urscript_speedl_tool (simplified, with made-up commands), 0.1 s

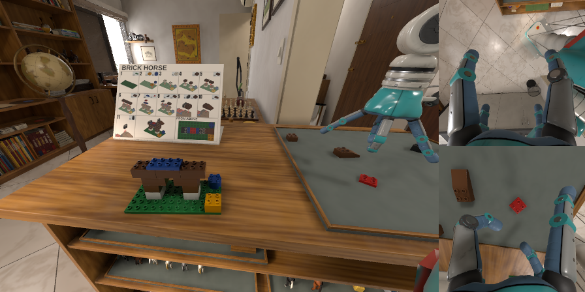R 341 166 314, -1 100 1, -66 0 -75, 43, tips 0 -28 111, 90 0 114, 0 28 111, -96 0 108. L -398 -214 -93, 1 100 0, 82 0 58, 126, tips 0 73 123, 73 0 123, 0 -73 123, -73 0 123. Base. Head -35 28. Camera 1093, 0 46 89, 100 0 0

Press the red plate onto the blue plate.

right: speedl(in_tool([0.079, -0.014, 0.062, 0.03, 0.01, 0.12]), a=5)
right: rq_move(169)
right: set_thumb([0.000, 0.000, 0.000])
right: set_index([0.000, 0.000, 0.000])
right: set_middle([0.000, 0.000, 0.000])
right: set_ring([0.000, 0.000, 0.000])
left: speedl(in_tool([0.000, 0.000, 0.000, 0.00, 0.00, 0.00]), a=5)
left: rq_move(0)
left: set_thumb([0.000, 0.000, 0.000])
left: set_index([0.000, 0.000, 0.000])
left: set_middle([0.000, 0.000, 0.000])
left: set_ring([0.000, 0.000, 0.000])
set_base([0.000, 0.000, 0.00])
set_head([0.00, 0.00])
